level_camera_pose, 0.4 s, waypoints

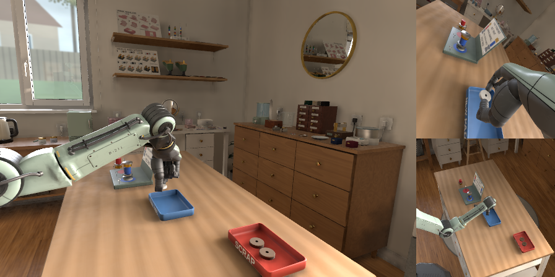R -136 298 742, 0 100 0, 5 0 100, 13, tips 23 34 128, 24 78 130, 8 54 76, -13 51 68. Base. Camera 345, 0 18 98, 100 -2 0
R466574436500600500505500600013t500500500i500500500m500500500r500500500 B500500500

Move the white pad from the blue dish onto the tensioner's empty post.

R451568449500600500519500598000t500504498i501494497m500500501r500501500
